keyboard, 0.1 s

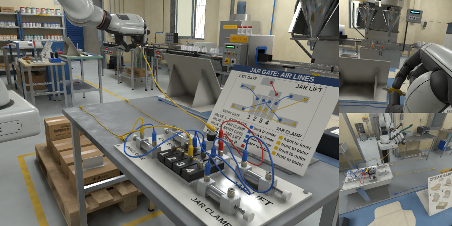R -125 63 1096, 20 75 64, 87 -43 24, 0, tips 25 52 155, 27 78 156, 10 64 89, -14 61 79, -31 59 72. Base. Camera 390, 1 29 96, 100 -2 0

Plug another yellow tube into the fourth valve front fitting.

> a13 w14 q1
